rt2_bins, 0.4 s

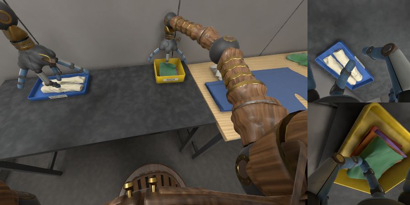R 887 -254 70, -8 1 -100, -96 28 8, 0, tips 0 -2 173, 142 0 160, -1 17 181, -142 0 160. L 620 389 223, -1 0 -100, -98 -17 1, 30, tips 0 25 179, 146 0 157, 0 -25 179, -146 0 158. Base. Head -10 54. Camera 110 -11 646, 57 -10 -81, -17 -99 0

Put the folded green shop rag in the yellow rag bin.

0 129 128 131 128 128 128 221 128 126 127 128 128 128 128 132 128 128 128 128 128 128 128 128 128 128 216 128 128 128 128 128 128 128 128 128 128 128 128 128 128 128 128 128
